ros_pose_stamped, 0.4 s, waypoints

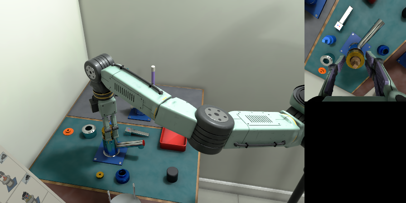R 826 172 945, 0 0 -100, -76 65 0, 56. Camera 414 727 1583, 32 -73 -61, -92 -40 0
pose: {position: {x: 0.8260, y: 0.1724, z: 0.9449}, orientation: {x: -0.418, y: 0.908, z: 0.000, w: 0.000}}
gripper: {position: 0.0564}

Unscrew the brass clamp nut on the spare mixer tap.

pose: {position: {x: 0.8260, y: 0.1724, z: 0.9449}, orientation: {x: 0.026, y: 1.000, z: -0.001, w: 0.000}}
